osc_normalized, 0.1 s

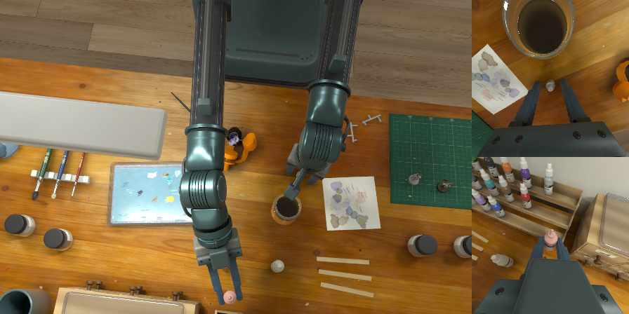R 1078 -28 96, 71 26 -65, 34 -94 -1, 23. L 803 100 13, 0 0 -100, -33 -95 0, 42. Camera 1051 -17 955, -28 -4 -96, -12 99 0

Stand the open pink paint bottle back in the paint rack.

[0.000, 0.000, 0.000, 0.000, 0.000, 0.000, 0.53, -0.004, 0.000, 0.003, -0.007, -0.056, 0.000, -0.04]
